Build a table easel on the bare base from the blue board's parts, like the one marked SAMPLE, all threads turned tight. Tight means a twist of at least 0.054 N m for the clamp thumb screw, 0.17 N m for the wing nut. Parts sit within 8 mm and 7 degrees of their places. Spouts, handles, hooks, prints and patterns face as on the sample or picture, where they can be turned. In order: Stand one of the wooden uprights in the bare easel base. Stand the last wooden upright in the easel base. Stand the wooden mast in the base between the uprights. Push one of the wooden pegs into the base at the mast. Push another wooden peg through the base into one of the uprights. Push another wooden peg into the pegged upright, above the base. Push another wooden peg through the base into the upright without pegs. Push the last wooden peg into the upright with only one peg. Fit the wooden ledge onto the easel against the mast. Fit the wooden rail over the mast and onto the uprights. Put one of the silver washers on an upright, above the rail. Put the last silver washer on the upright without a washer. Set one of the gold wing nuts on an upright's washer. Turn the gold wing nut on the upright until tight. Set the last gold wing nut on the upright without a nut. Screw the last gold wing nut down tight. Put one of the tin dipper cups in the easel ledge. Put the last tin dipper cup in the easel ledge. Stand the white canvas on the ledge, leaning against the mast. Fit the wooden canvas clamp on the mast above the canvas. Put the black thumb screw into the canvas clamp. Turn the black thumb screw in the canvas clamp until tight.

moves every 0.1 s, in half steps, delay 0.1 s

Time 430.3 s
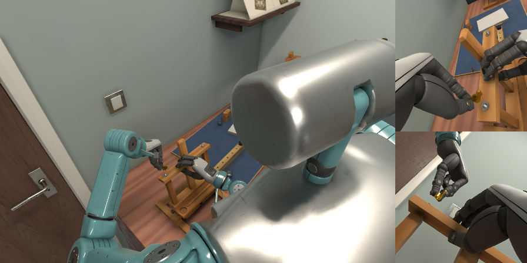C540 R471663394418537542469407522008t515536623i523559625m506559625e589666356 L454651387514599495484498401000t516462624i517449625m506455563e430638305

R498516500t503528487
hold
hold
hold
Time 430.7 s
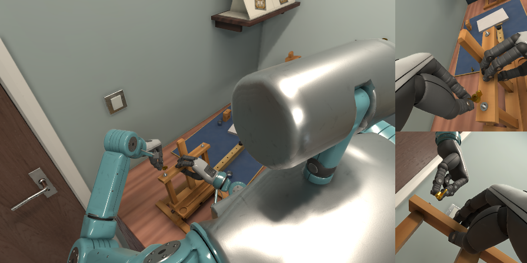C540 R471663394417536543470407521008t515537623i523559625m506559625e589665357 L454651387514599495484498401000t516462624i517449625m506455563e430637305

L498504500
L498508500498502500500
L496514500496502500500
L496518500494500500500
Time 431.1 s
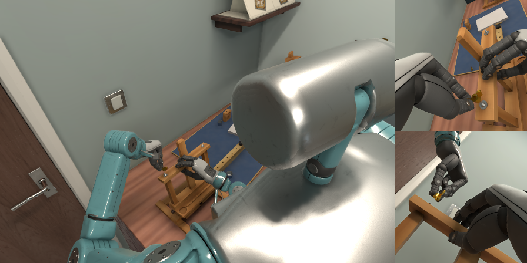C540 R471663394417536543470407521008t515537623i523559625m506559625e589665357 L454652387514599494483497401000t516462624i517449625m506455563e430638304

L498518500496500500500
L500516500498500500500
L500514500
L500512500
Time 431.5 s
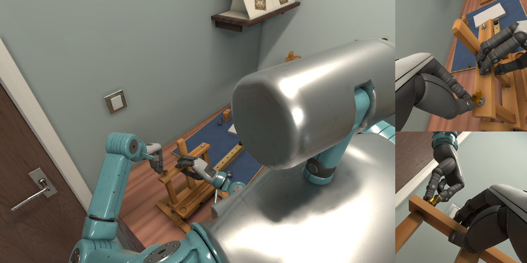C540 R471663394417536543470407521008t515537623i523559625m506559625e589665357 L454656387514599492483494402000t516462624i517449625m506455563e430638304

L500510500
L500506500
hold
Rt503527488m499482491 L500502500
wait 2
Lt501494498i500502499
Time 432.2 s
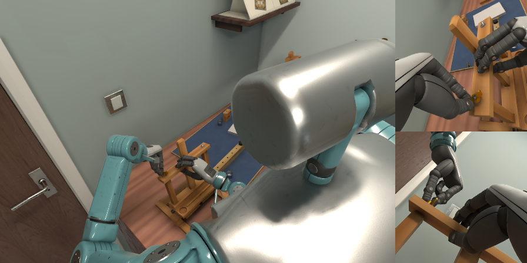C540 R471663394417536543470407521008t515536623i523559625m507559625e589665357 L454657387514599492483494402000t516462624i517449625m506455563e430639303

Lt500501500i500499500
hold
Lt500501500i500498501
Lt500502500i499497501
L500502500t500502500i499496501
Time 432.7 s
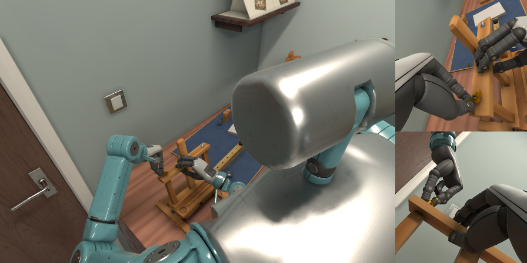C540 R471663394417536543470407521008t515537623i523559625m507559625e589665357 L454657387514599492483494402000t515464625i517449625m506455563e431639303

Lt500509500i498484501m500501504
Lt500513500i498481501m500500506
Lt500513500i499484499m500501505
Lt500507500i500492499
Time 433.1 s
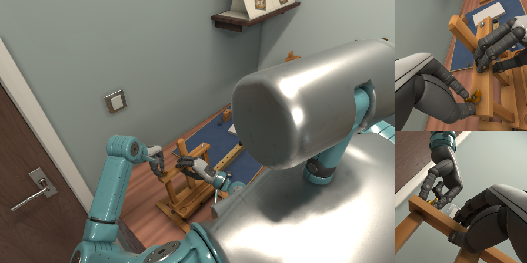C540 R471663394417536543470407521008t515537623i523559625m507559625e589665357 L454657386514599492483494402009t515471625i515438627m506456566e431639303

Lt500501500i500498499m500500502
Lm500500502
Lt500498500m500500502
Lm500500502
Lm500500502
Lm500500502
Lm500500502
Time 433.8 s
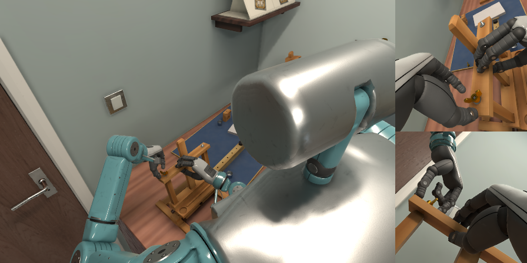C540 R471663394417536543470407521008t515536623i523559625m507559625e589665357 L454657387514599492483494402018t515476625i515429626m506457572e431639303

Lm500500502
Lm500500502
hold
hold
L498500502
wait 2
Rt502526488
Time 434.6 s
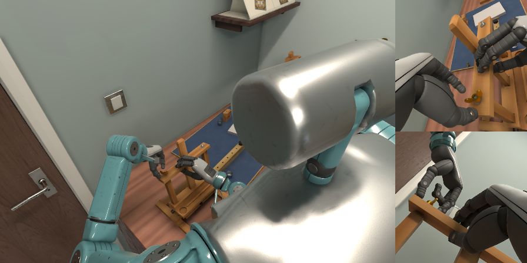C540 R471663394417536543470407521008t515536623i523559625m507559625e589665357 L454657387514599492483494402018t515476625i515429626m506457574e430639303

hold
L500500500498500500500
L504498496492502500500
L508496494486502503500
L508496494484502503500
L508496494484502503500
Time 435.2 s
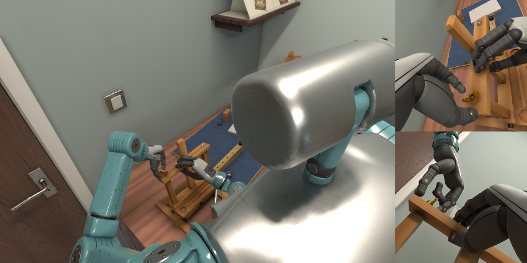C540 R471663394417536543470407521008t515536623i523559625m507559625e589665357 L455657385513598485482487402018t515476625i515429626m506457574e430638305

L512496493490506501500
L516496493498508500500
L517496489502510498500
L517496483502512498500
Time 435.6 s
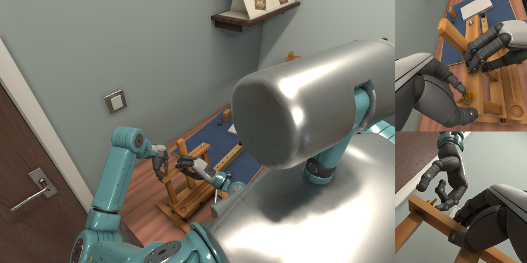C540 R471663394417536543470407521008t515536623i523559625m507559625e589665357 L458656383511597479478482404018t515476625i515429626m506457574e431636308

L511496477502514498500
L502498474502514498500
L488500475502514498500
L479500477502514498500i500502500
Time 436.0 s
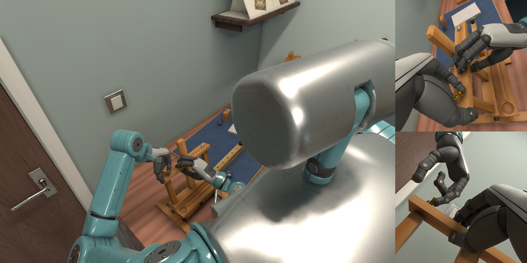C540 R471663394417536543470407521008t515536623i523559625m507559625e589665357 L459655378510597480469484406018t515476625i515429626m506457574e430637305

L471502486502514498500i500502499
L468504496500514498500i500503499
Rm498481490 L469506510500514498500
L473506520502514498500
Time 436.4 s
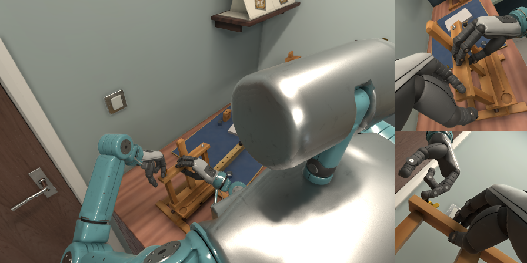C540 R471663394417536543470407521008t515536623i523559625m507559625e589665357 L453655376510597480459486410017t515476625i515431625m506457574e427636302

L482506527502514498500
L492506531502514500500
L506506532502514500500i499499500
L516502527502514498500
